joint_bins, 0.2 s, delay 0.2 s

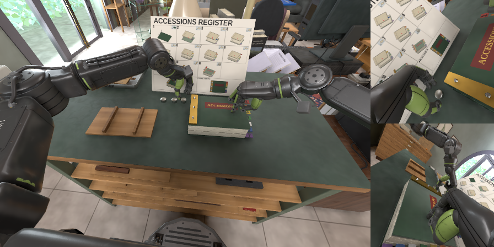R joints 82 53 -80 96 126 -50 -50, 494 -116 69, 7 35 -94, 20 91 35, 0, tips 21 44 80, 17 47 124, 6 44 75, -10 40 66, -20 34 61. L joints 91 32 -87 86 74 -60 28, 590 77 48, 0 0 -100, -86 51 0, 34, tips 15 -22 124, 24 -71 126, 6 -71 125, -10 -40 66, -22 -39 60. Torso joints 323. Base. Head 7 49. Camera 98 9 429, 65 8 -75, 12 -99 0

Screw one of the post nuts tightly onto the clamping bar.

128 128 128 128 128 128 128 0 128 128 128 128 128 128 128 128 128 128 128 128 128 128 128 128 128 128 128 128 128 127 89 128 128 128 128 128 128 128 128 128 128 128 128 128 128 128 128 128 128 128 128 128
